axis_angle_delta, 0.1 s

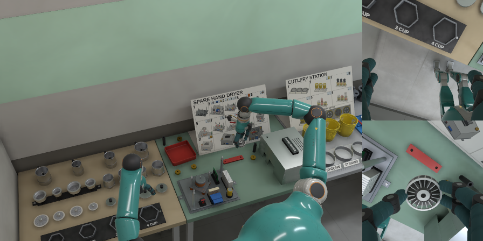R 508 -279 1024, -1 0 -100, 31 -95 0, 43, tips 0 -30 145, 12 29 147, -12 31 147. L 484 328 1086, 0 0 -100, 0 -100 0, 126, tips 0 75 145, 12 -74 147, -12 -74 147. Base. Camera -331 736 2346, 58 -45 -68, -62 -78 -1

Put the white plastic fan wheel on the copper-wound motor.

right position: 0.0 5.4 -0.1; rotation: 0.08 -0.14 0.99 2.1; gripper: 2.8; thumb: 0.0 1.3 -0.3; index: 0.0 -1.1 -0.2; middle: 0.0 -1.1 -0.2
left position: 0.0 0.0 0.0
base: 0.0 0.0 0.0
